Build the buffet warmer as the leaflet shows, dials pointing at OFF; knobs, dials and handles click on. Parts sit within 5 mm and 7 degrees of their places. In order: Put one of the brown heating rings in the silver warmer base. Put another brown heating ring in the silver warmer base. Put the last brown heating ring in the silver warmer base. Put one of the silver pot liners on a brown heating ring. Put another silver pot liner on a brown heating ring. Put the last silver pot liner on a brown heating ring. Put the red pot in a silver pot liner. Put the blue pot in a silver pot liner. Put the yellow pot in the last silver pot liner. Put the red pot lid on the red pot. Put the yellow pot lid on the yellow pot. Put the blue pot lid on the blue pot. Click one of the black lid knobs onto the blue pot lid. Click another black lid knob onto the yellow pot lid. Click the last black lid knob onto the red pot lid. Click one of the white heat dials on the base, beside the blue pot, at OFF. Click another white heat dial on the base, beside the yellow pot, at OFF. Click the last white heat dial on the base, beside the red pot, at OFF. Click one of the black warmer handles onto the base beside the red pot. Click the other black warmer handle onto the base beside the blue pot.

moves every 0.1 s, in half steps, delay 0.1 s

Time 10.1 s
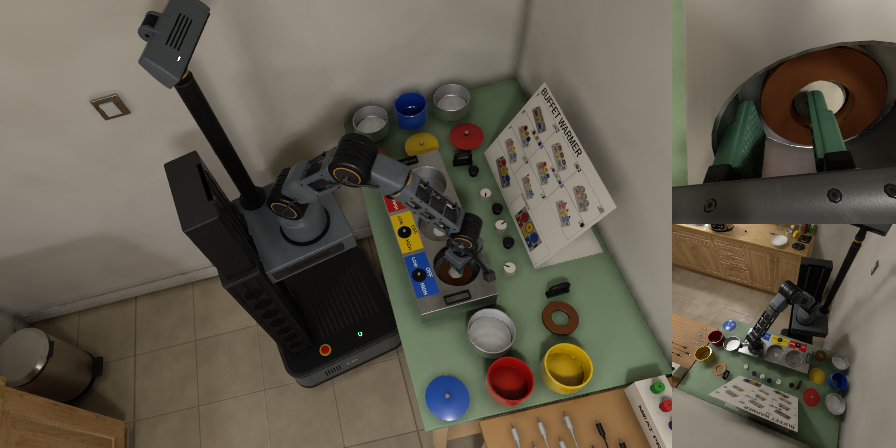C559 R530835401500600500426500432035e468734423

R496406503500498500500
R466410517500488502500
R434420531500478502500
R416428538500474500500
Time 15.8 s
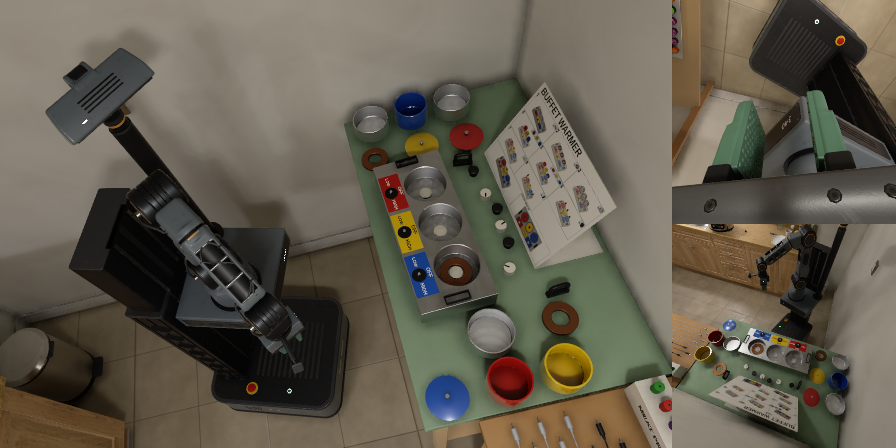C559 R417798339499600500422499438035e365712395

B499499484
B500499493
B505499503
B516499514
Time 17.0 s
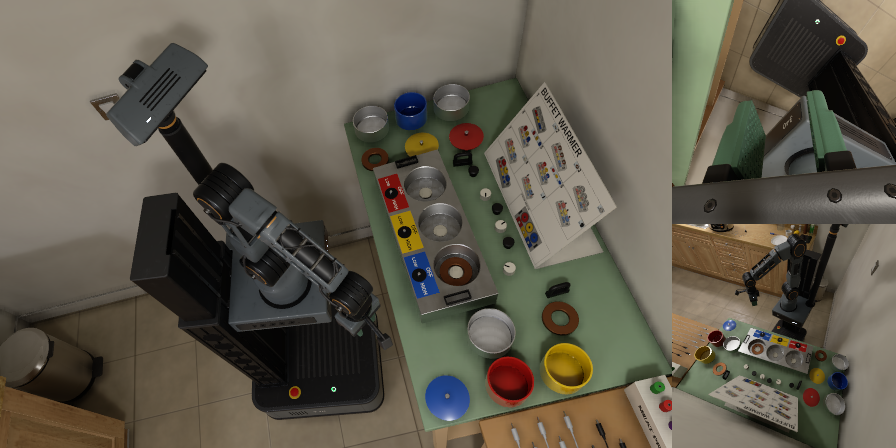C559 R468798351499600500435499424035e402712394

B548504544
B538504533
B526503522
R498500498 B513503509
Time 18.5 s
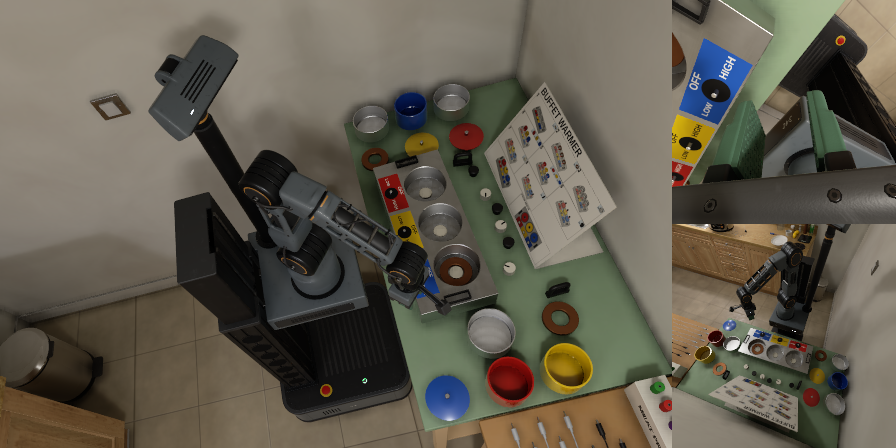C559 R493798364499600500445499416035e426712400

Re489530506
Re489532506
Re487536506
Re487540506
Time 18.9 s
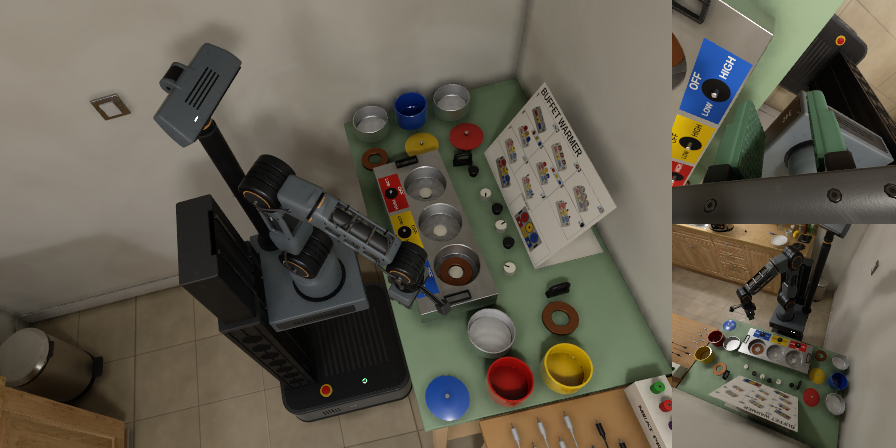C559 R493798364499600500445499416035e424718401

Re489540506
Re491540505
Re493540505
R502500500e494538503
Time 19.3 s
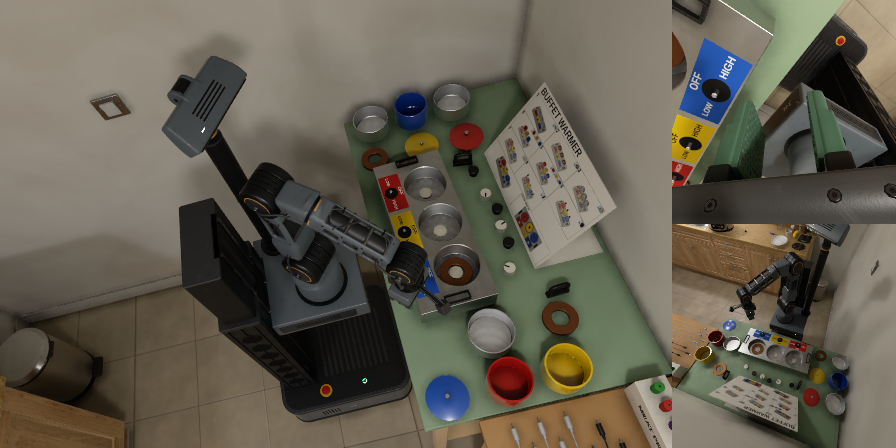C559 R493798364499600500445499416035e421726402

Re496532503
R500502500e496524503
Re498516502
hold
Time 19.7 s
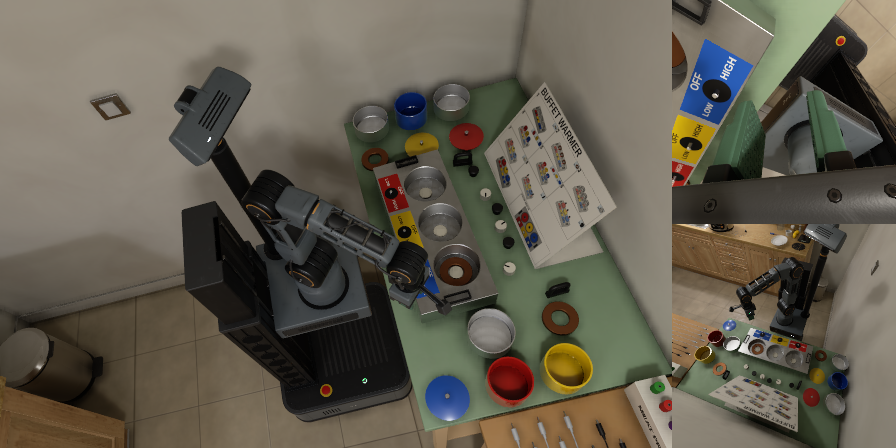C559 R493798364499600500445499416035e420733403

hold
hold
hold
R520494499500488500510
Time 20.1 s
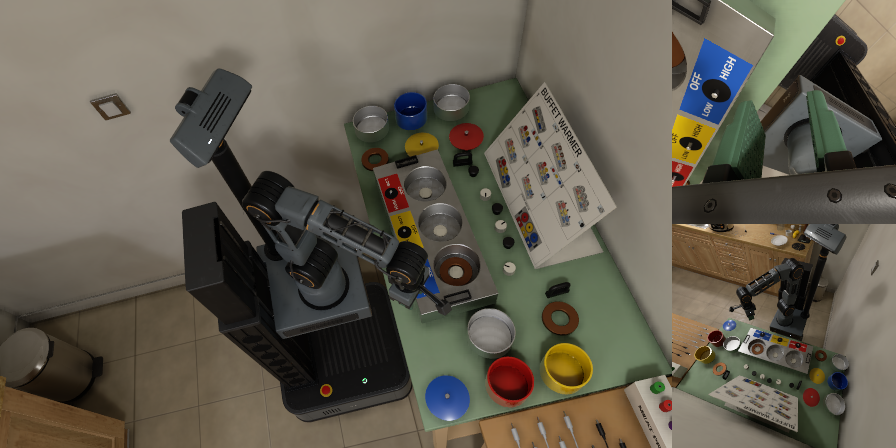C559 R493798364499600500445499416035e420734403

R544486498500474500500
R574490498500462500500
R597498499500452500500
R609502497502446500500
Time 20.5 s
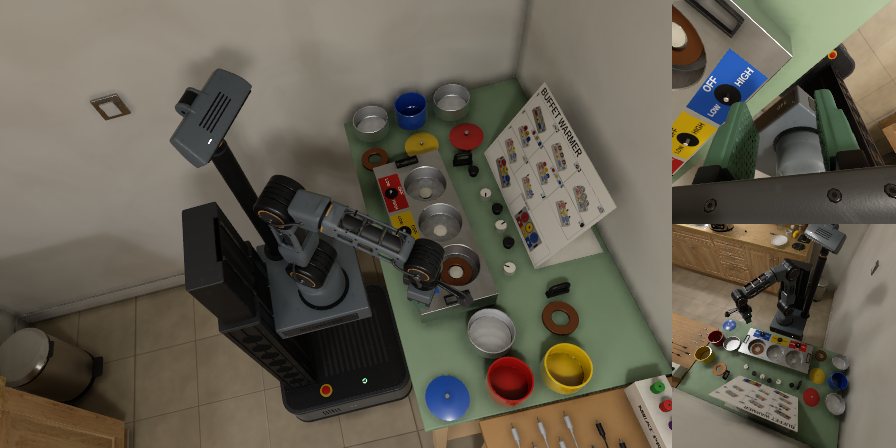C559 R505796363499600499465499406045e427734399

R613502497502444498500
R611502499500446498500
R611502499500446498500
R615504498500444498500
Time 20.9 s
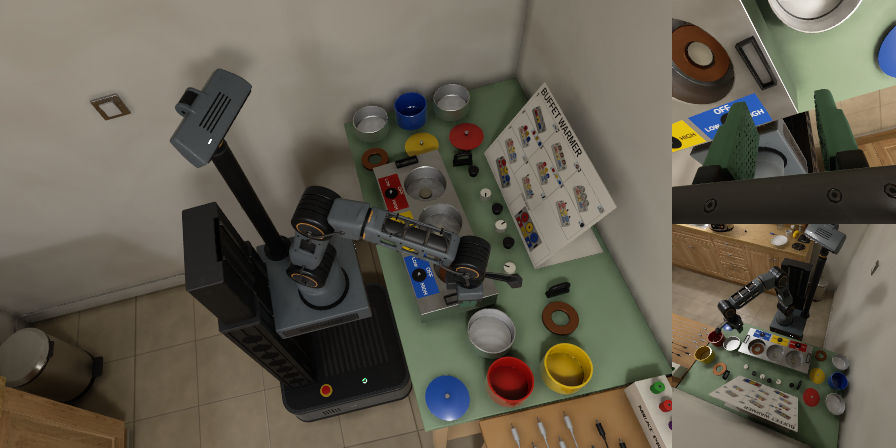C559 R529796363499600499505499400045e447737392

R613510497502444498500
R607530497502444498500
R597550499500446498500
R585570498500446498500
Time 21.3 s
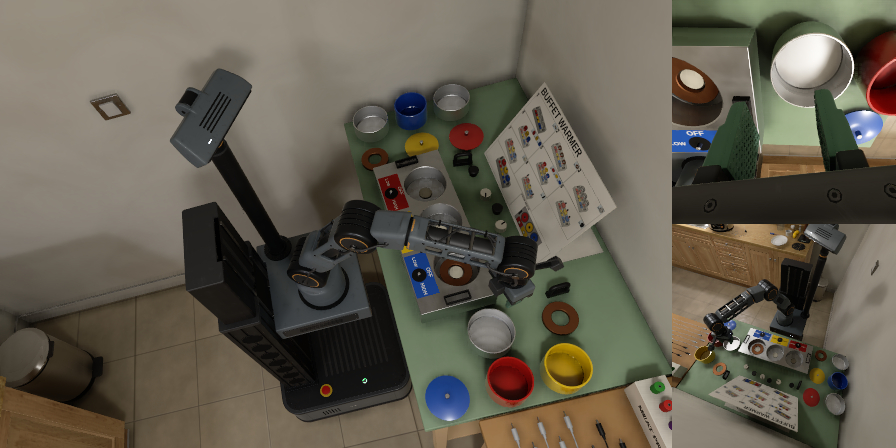C559 R552800363500600500546500411045e469747387

R572584498500444500500
R568590499502444500500
R568590499502446498500
R566590497500446498500
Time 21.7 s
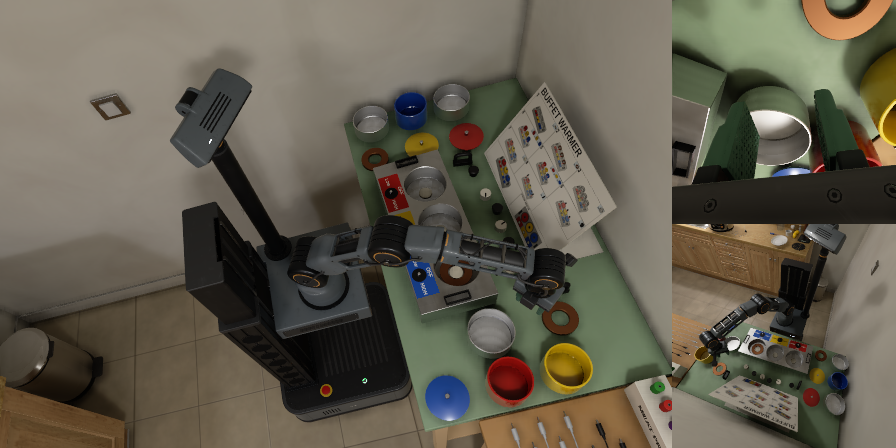C559 R569818363499600500578501437045e485762384

R560584498500450498500
R550570499500458498500
R536548499500470498500
R520526499500484500500
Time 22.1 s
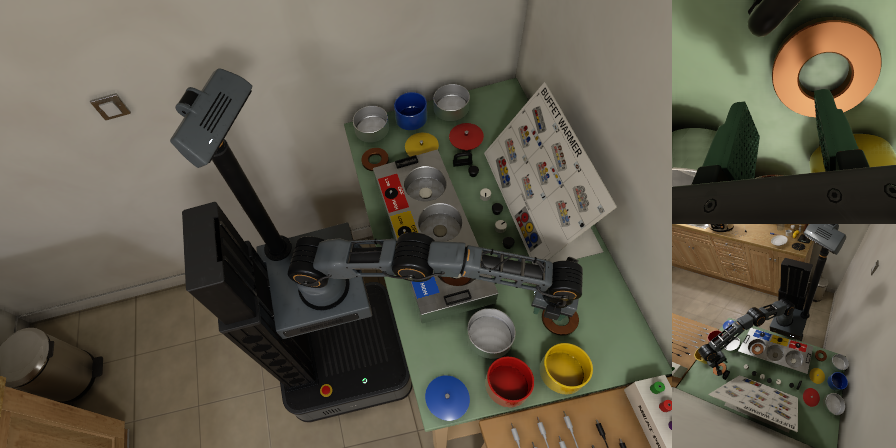C559 R580834363500600500594500467045e497781382

hold
hold
hold
R498516498
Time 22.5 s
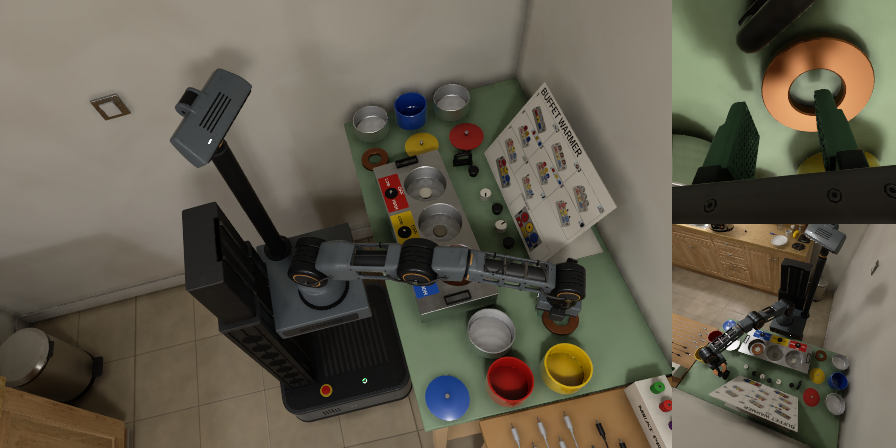C559 R582837363500600500596500471045e500788382

R498530498502500498497
R498532500
R500524500
R500514500
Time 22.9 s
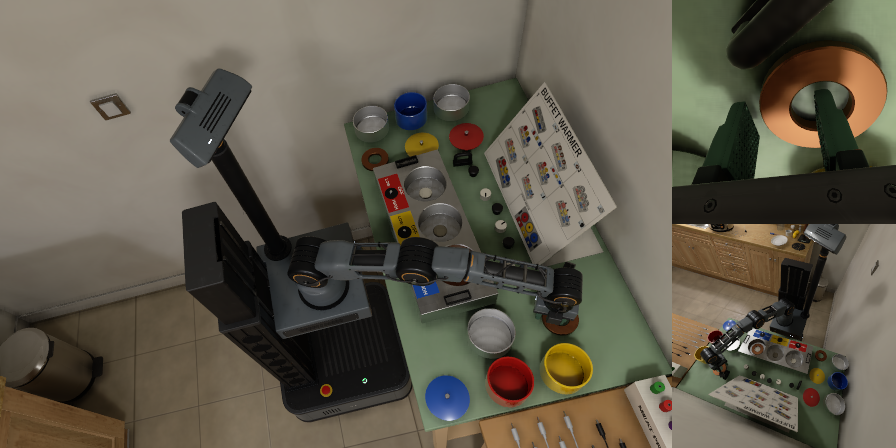C559 R582842362501600501596500471043e499787382

R500506500
hold
R500500500500500500460
R500500500500500500460
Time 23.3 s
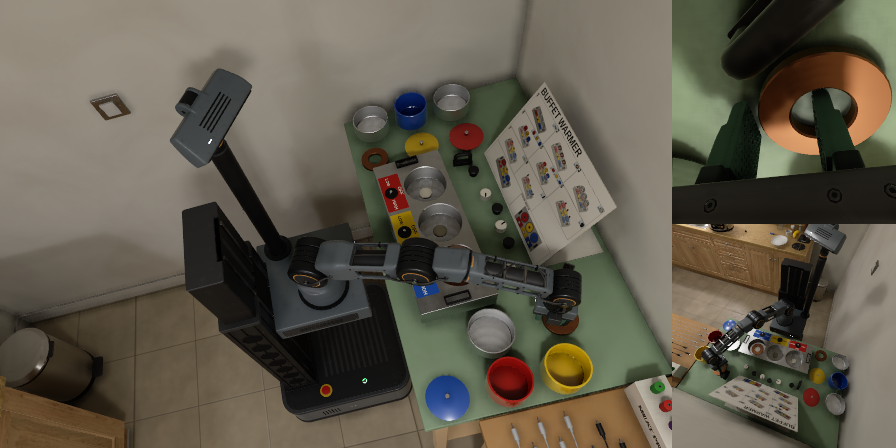C559 R582843362501600501596500471038e499787382

R500500500500500500466
hold
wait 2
R498474500
R496446503
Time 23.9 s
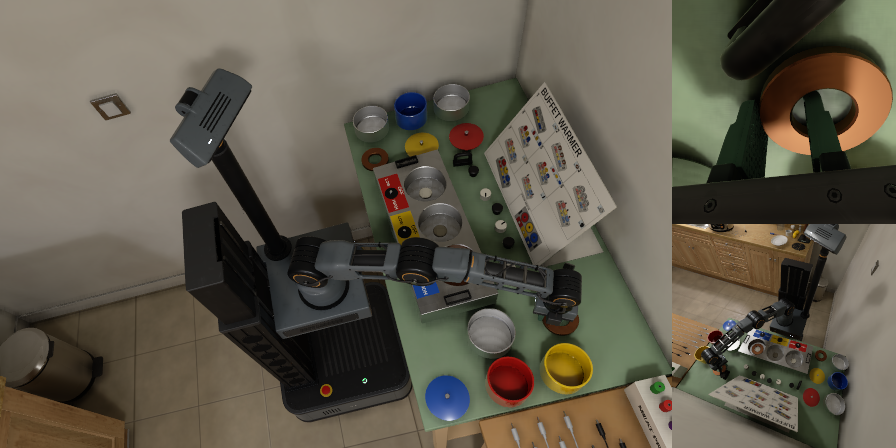C559 R582843362501600501596500471031e499787382

R486414504
R473400512
R452410533
R437434555
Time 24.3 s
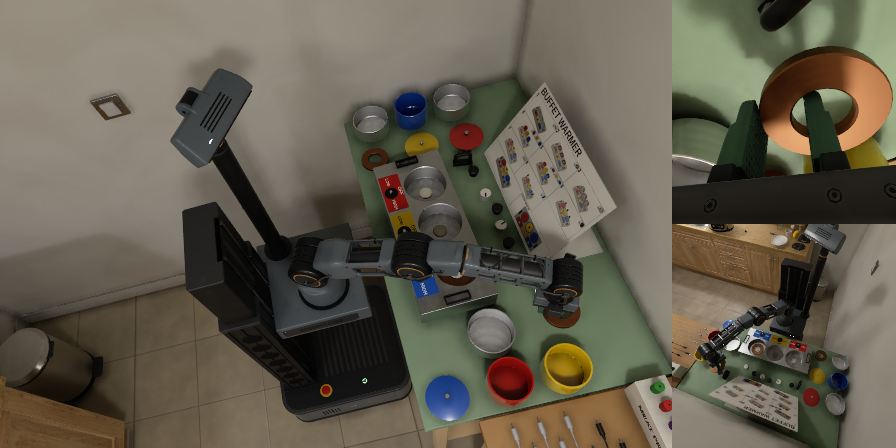C559 R579827364501600501596499471031e496778383

R425464571
R418488582
R417498588498500502500
R417500590
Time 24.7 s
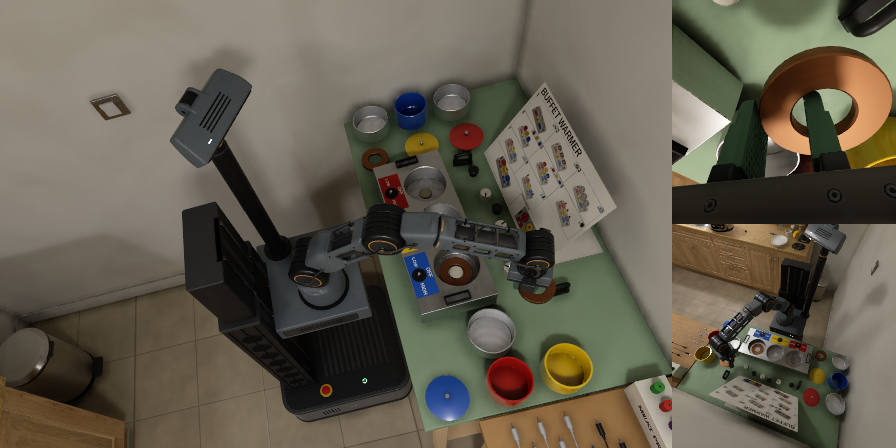C559 R563818378501600500596499471031e480755391

R417500590
R415500590
R415500590
R415502590
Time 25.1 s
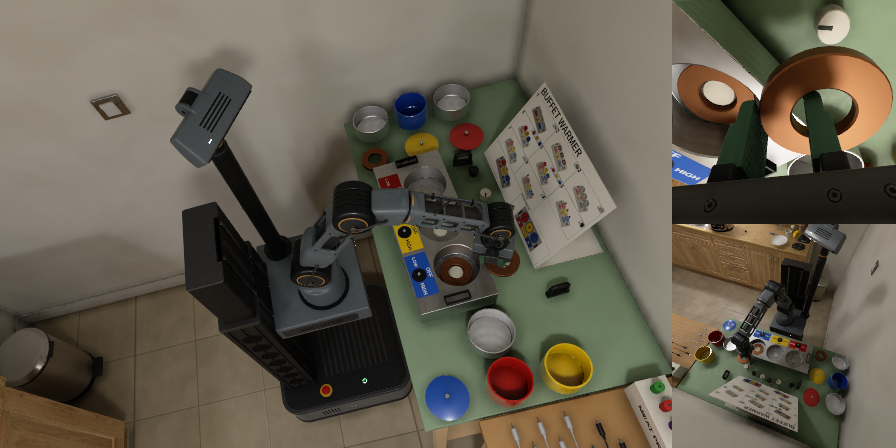C559 R545818398501600499596499471031e464743399

R417506588
R417508586
R417508584
R420508582
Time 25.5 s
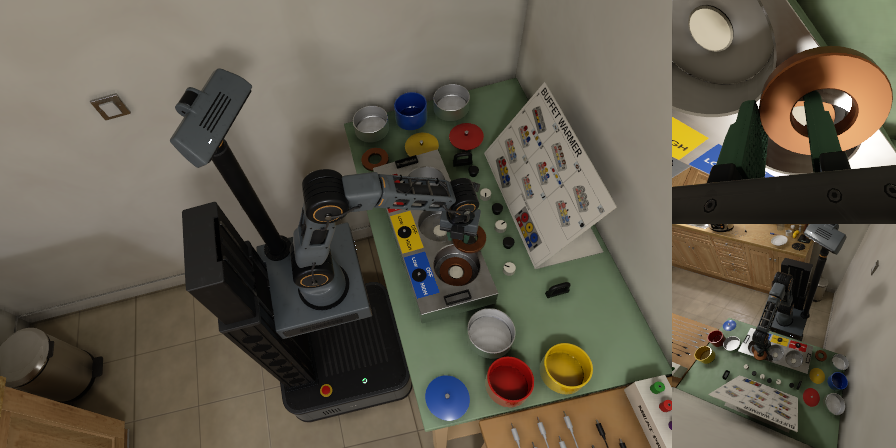C559 R526820417501600500596499471031e449737403

R435508568
R454508549
R477504525
R493500509500502500500
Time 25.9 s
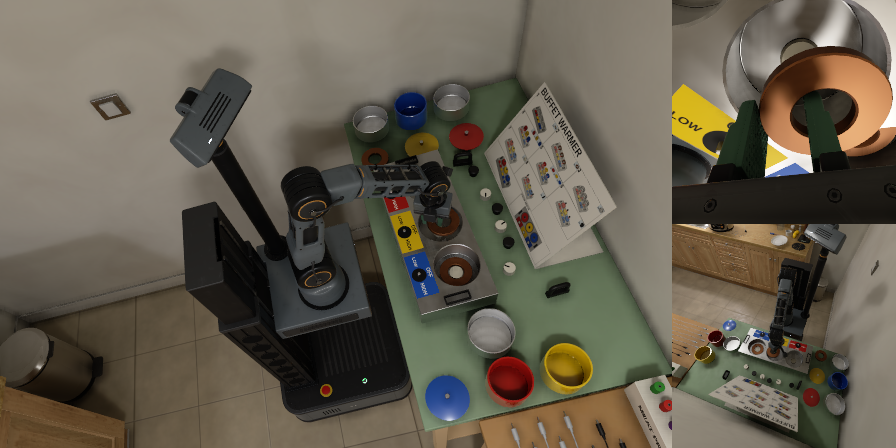C559 R512821431500600500596500471031e440735404

hold
hold
hold
R502506502
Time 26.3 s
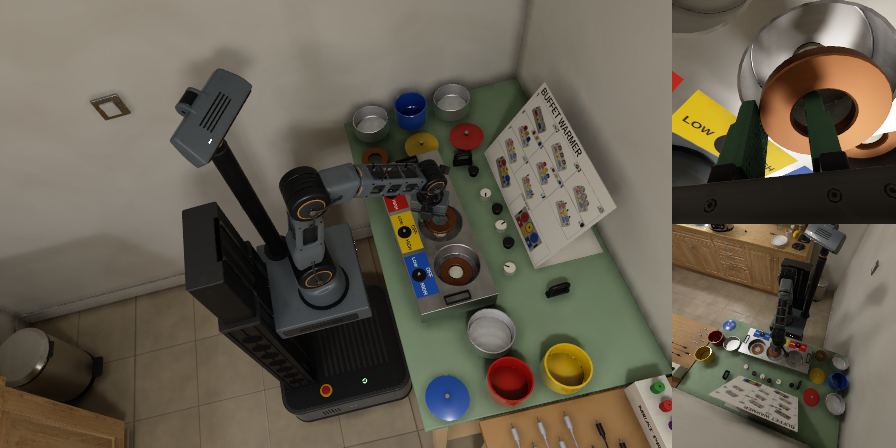C559 R511822432500600500595500470031e440735404

R503516504
R500528502
R498536500
R500540500
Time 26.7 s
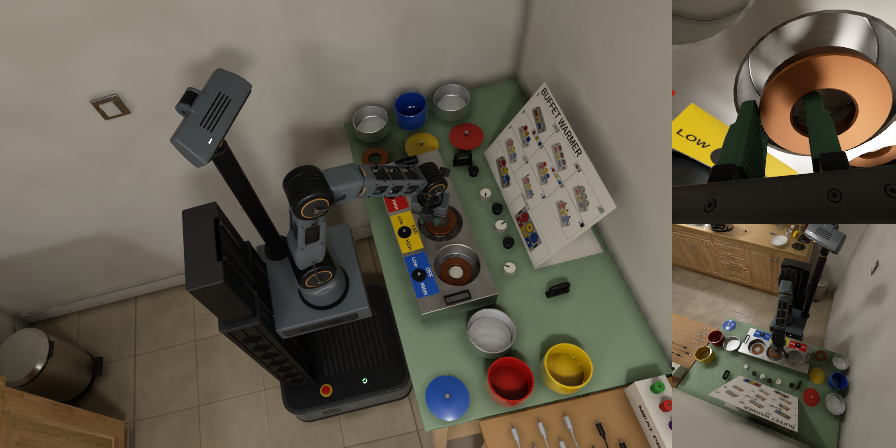C559 R511826433500600500595500470031e442735405

R500542500
R500540498
R500534500
R500526500
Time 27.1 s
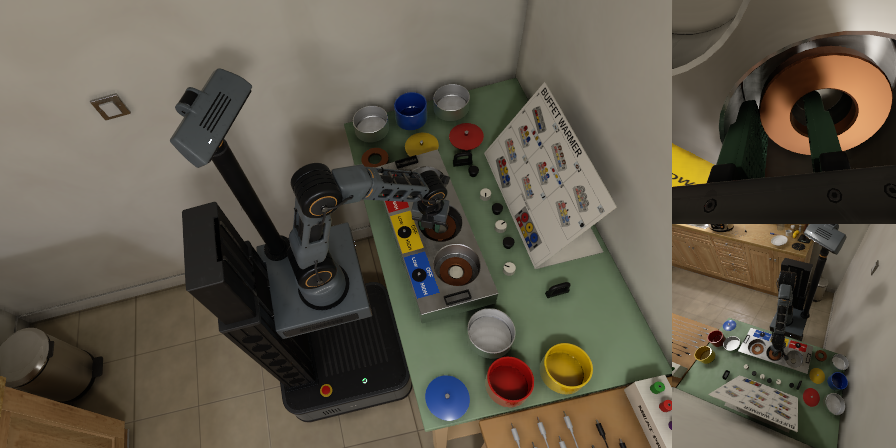C559 R511835432500600500595500470031e446736407

R500518500
R500510500
hold
hold
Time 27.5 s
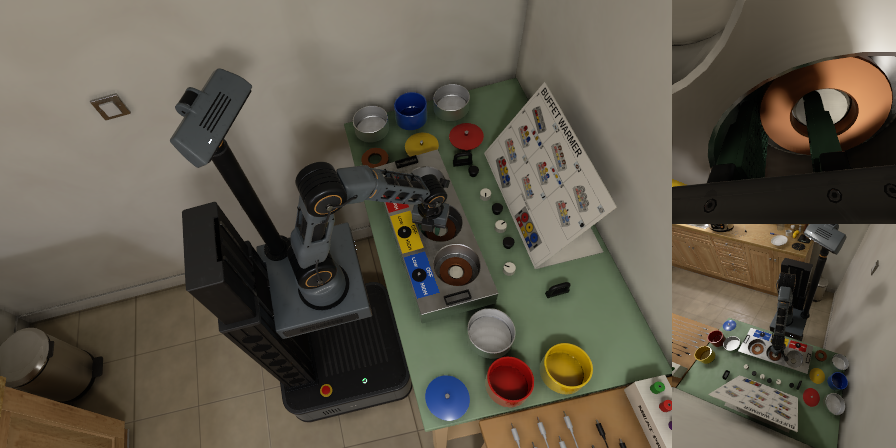C559 R511839433500600500595500470031e449737408

R500500500500500500510
R500500500500500500504
hold
hold
hold
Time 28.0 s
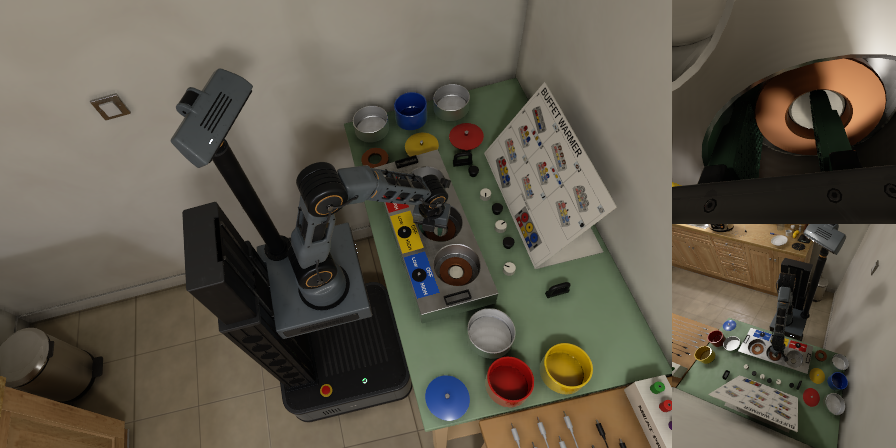C559 R512839432501600500596500470040e449737408

hold
hold
hold
R498476500
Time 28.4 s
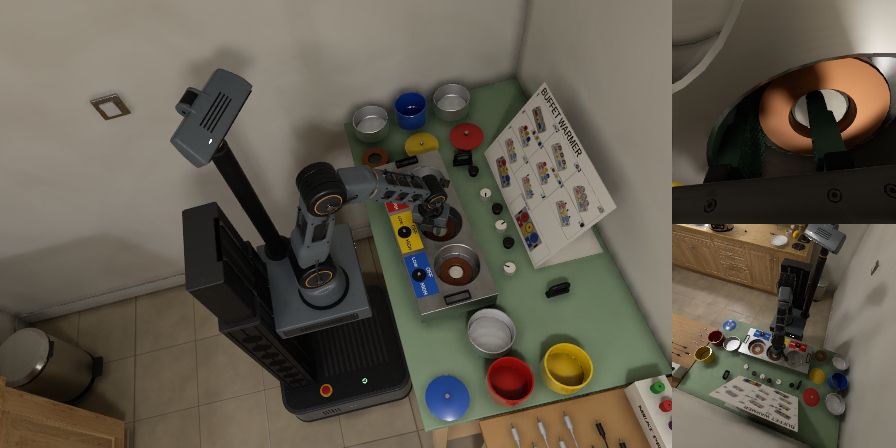C559 R511839433501600500596499470035e449737408

R498450500500500502511
R498424500
R495412505
R475432540
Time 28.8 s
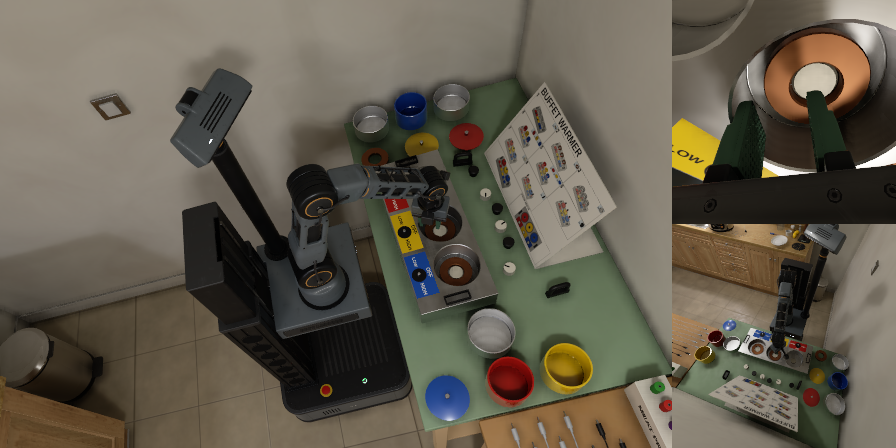C559 R511827433500600500596500470035e444736406

R456464577
R443484597
R437488599
R437492601500500500500
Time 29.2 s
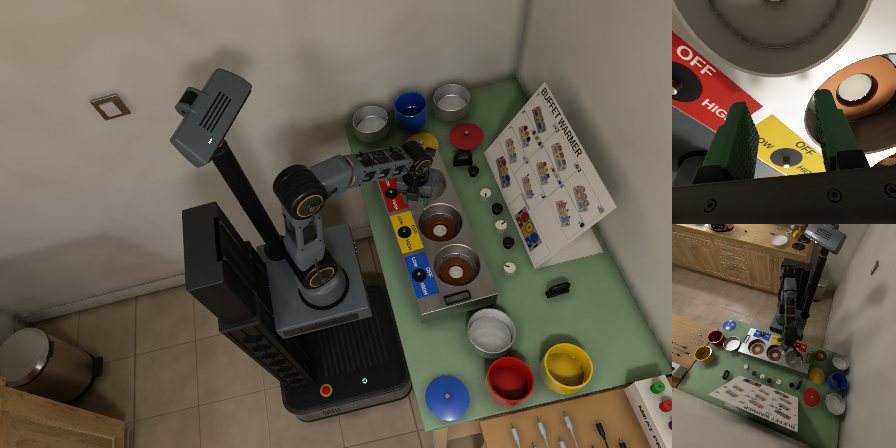C559 R501819449500600500596500470046e437735405

R437494603
R437496603
R437498603
R437504601
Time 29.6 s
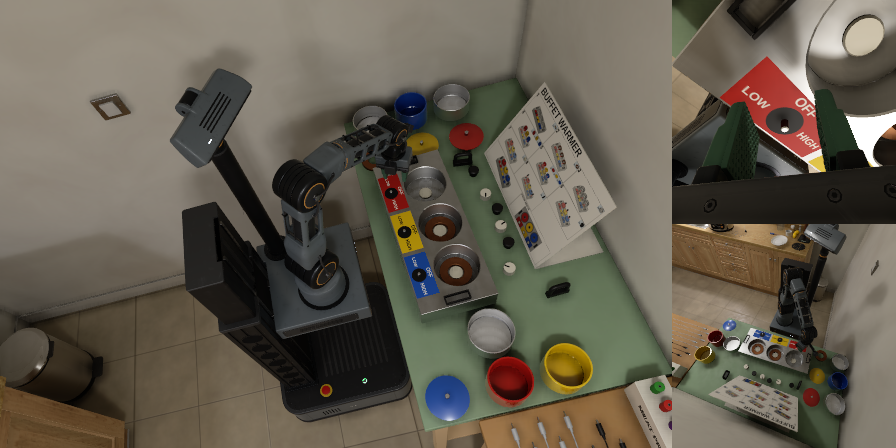C559 R487817471500600499595500470046e437735410

R439510601
R439524599
R442542595
R449562584
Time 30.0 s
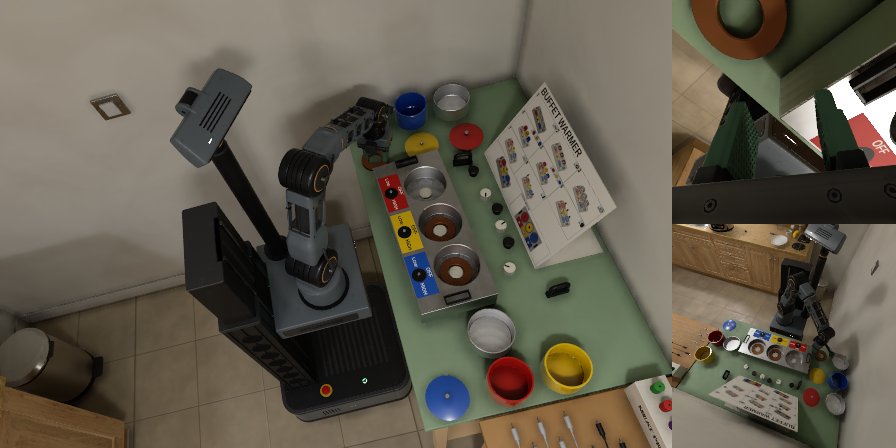C559 R474820493500600500596500470046e439738421

R457574568
R468568549
R480552531
R492530515
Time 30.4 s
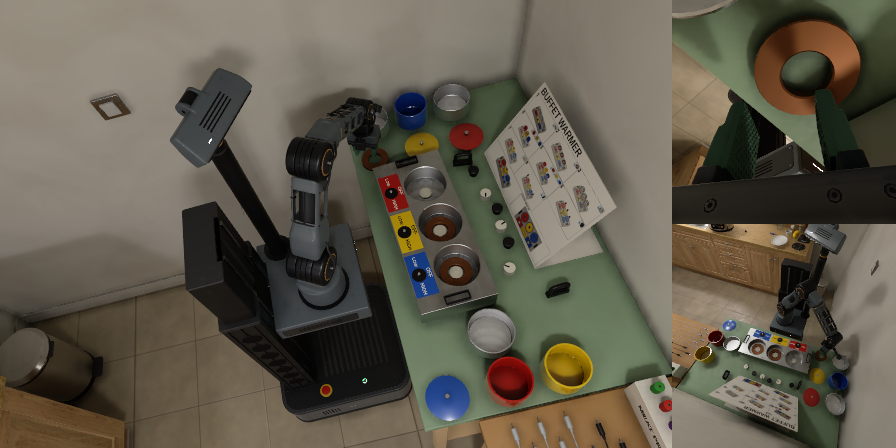C559 R465834506500600500596500470046e440744435

hold
hold
R500500500
R500502500
R500516500
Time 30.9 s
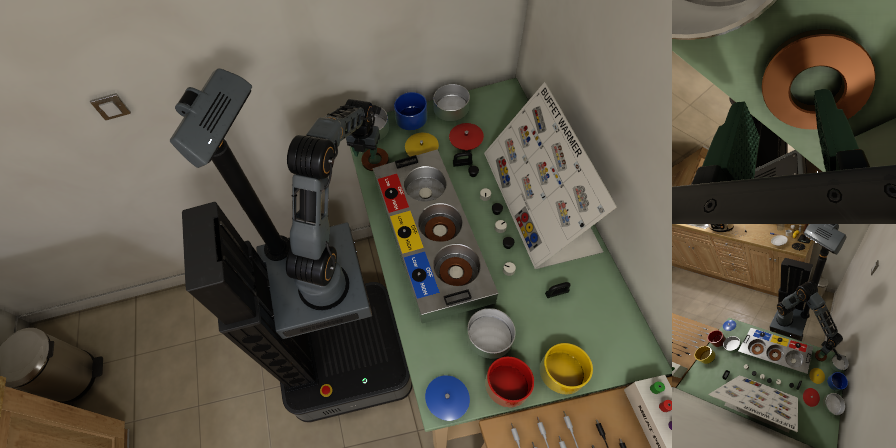C559 R465837507500600500596500470046e441745437

R498530500498500500497
R498532500
R500526500
R500516500
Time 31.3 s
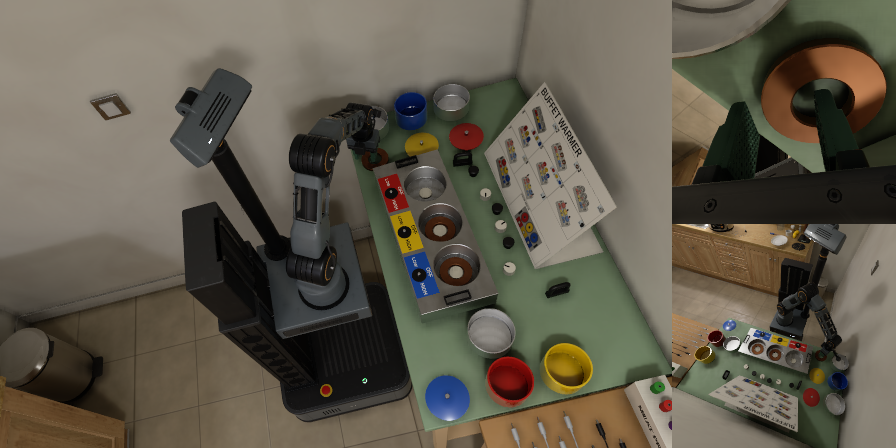C559 R464842507500600499595500470043e441747440

hold
hold
R500498500502498500460
R500498500502498500460
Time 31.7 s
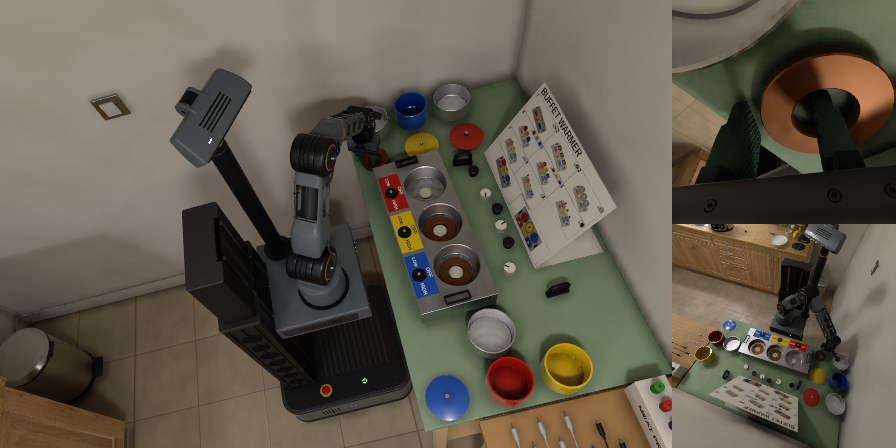C559 R464844507500600499596500470043e442747441

R500500500500500500466
hold
hold
hold
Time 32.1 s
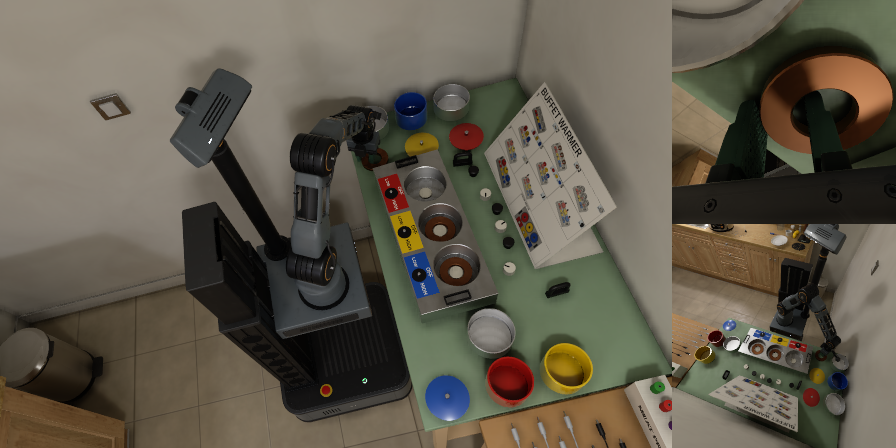C559 R464844507500600500596500471032e441747441

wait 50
R502476498
R504448497
R509418491
R520402481
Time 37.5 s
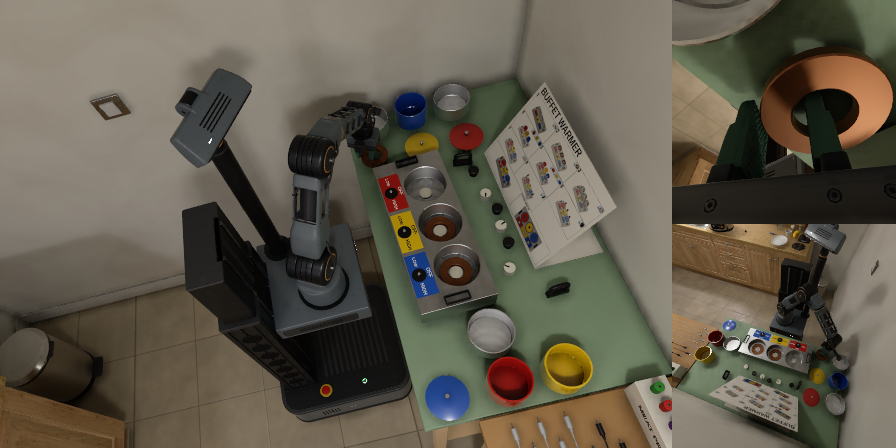C559 R465836507500600500596500471032e441746438

R535402463
R551416447
R567448430
R578480419
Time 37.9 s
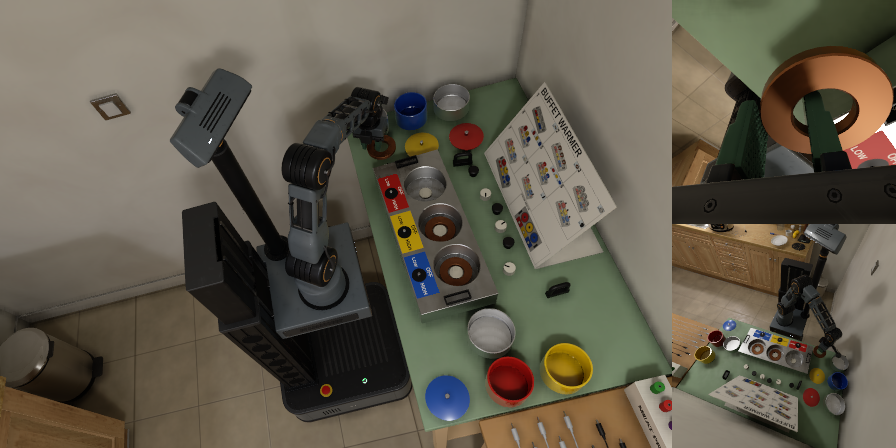C559 R474817497500600500596501471032e440740427

R581498414
R581506414
R577516417
R574524421
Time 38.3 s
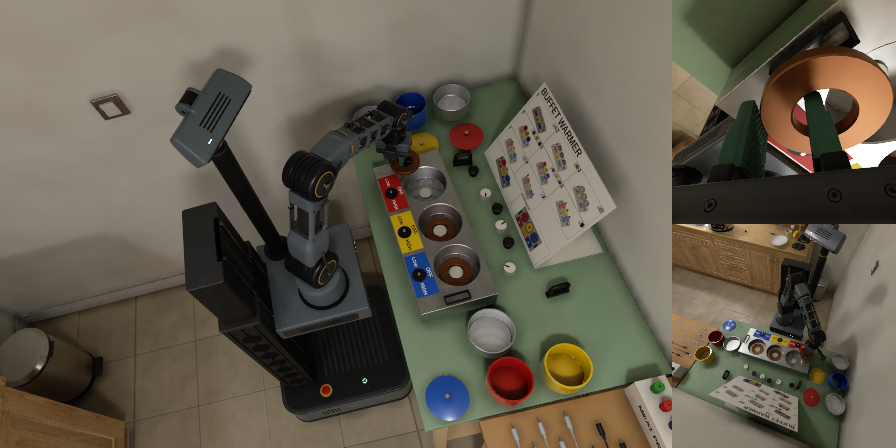C559 R491816479499600500596501471032e441737418

R560526437
R541522458
R519514479
hold
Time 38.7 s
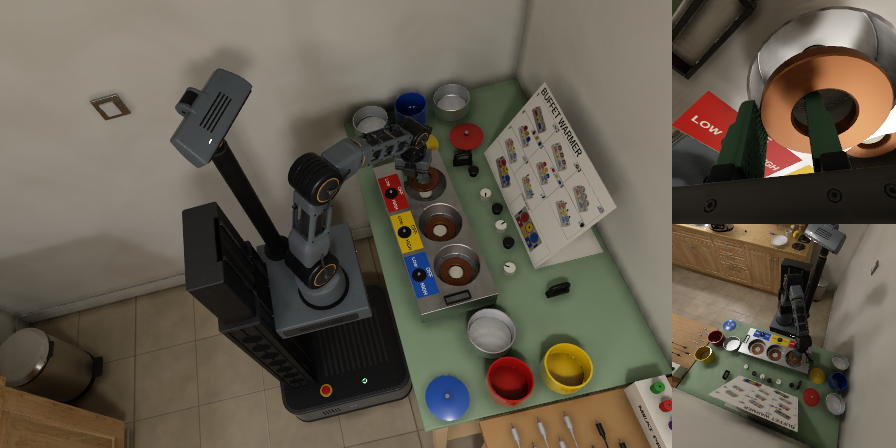C559 R502821467500600500596500471032e445738415

hold
hold
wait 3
R502504500
R504512499
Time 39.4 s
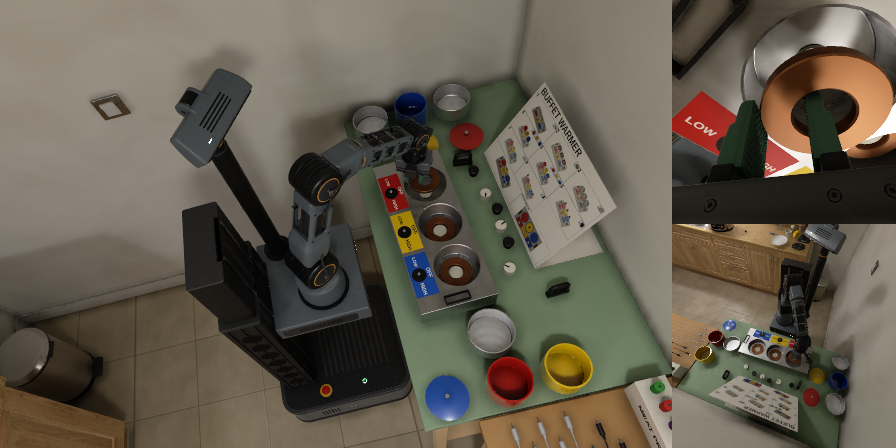C559 R503822467500600500596500471032e445738415

R504526497
R502536498
R500540500
R500542500
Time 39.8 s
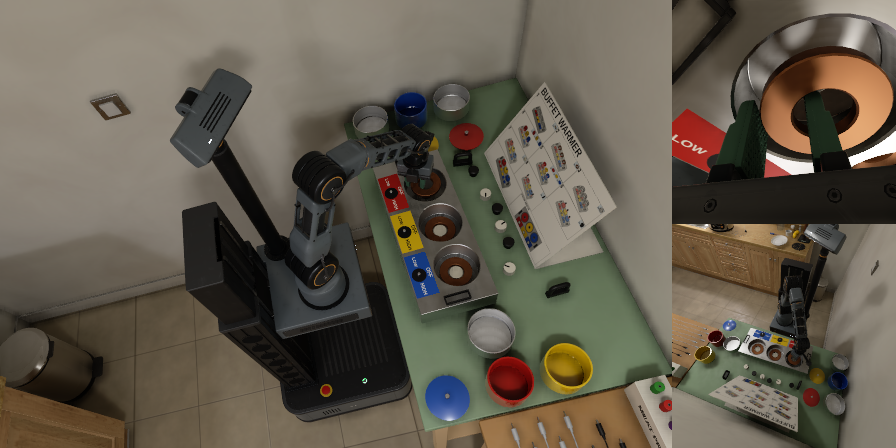C559 R503828467500600500596500471032e447738417

R500540500
R500536500
R500528500
R500520500
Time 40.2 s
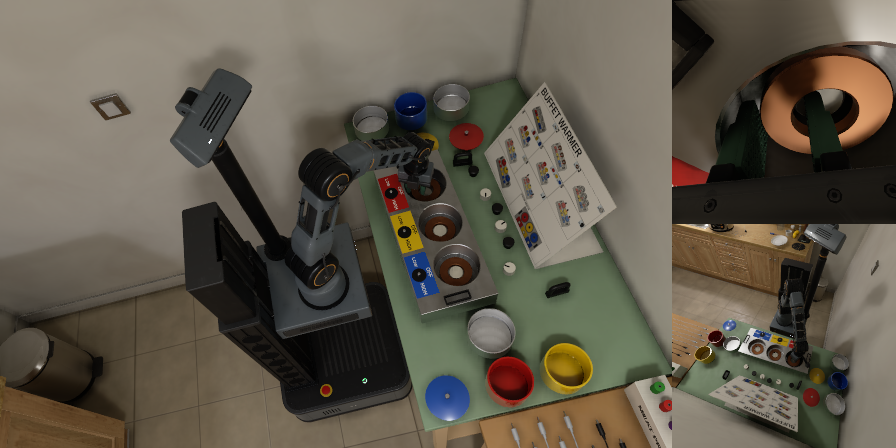C559 R503837467500600499596500471032e450740420

R500510500
hold
R500500498
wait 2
R500500500500500500510
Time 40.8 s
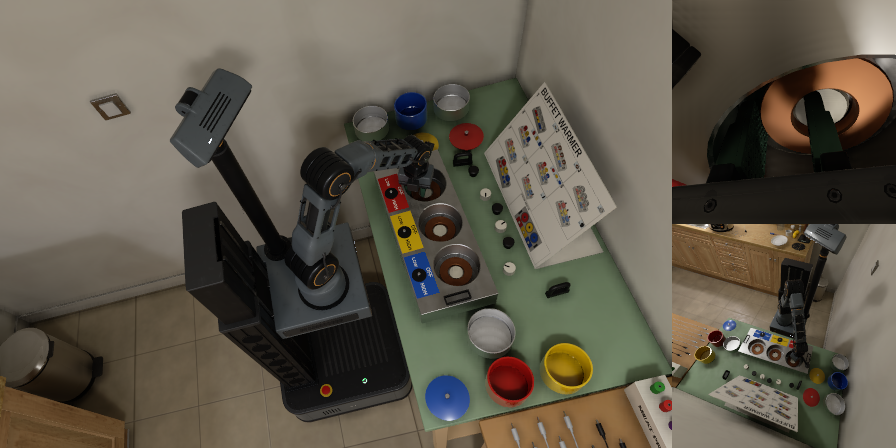C559 R503839467500600500596500471032e451741421

R500500500500500500504
hold
hold
hold
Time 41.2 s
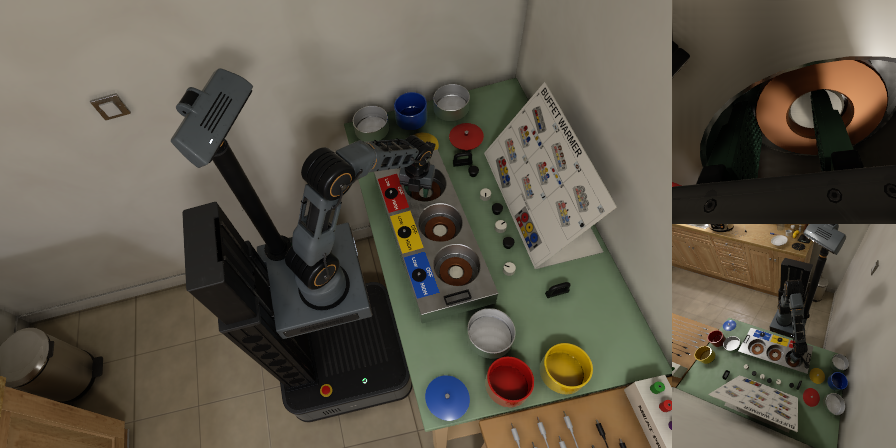C559 R504839467500600500596500471037e452741421

hold
hold
hold
hold
R498476500
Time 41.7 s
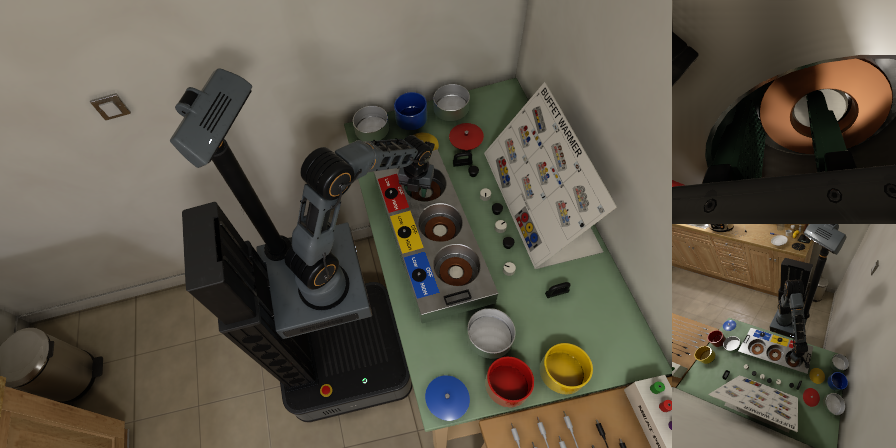C559 R503839467500600500596500471036e451741421

R498450500500502500492
R498424500
R495410507500498500500
R475428538500484500500
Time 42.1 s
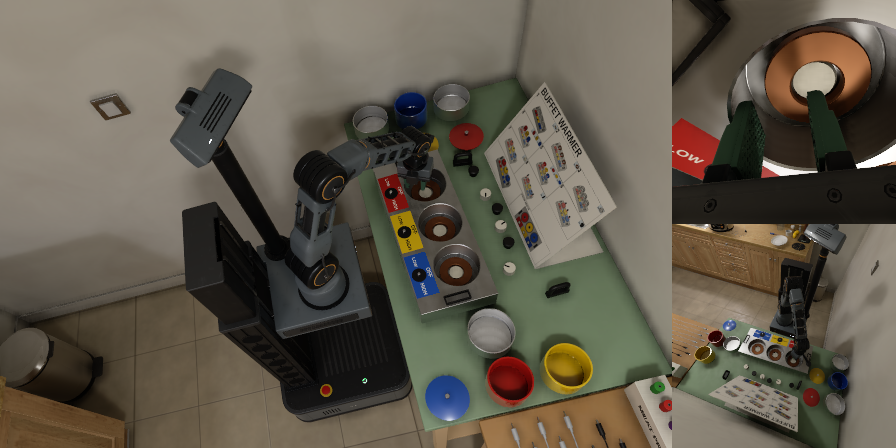C559 R503826467500600500596500471032e448739417

R453456571500470500500
R440478591500464500500
R434490594500464500500
R434498594500466502500
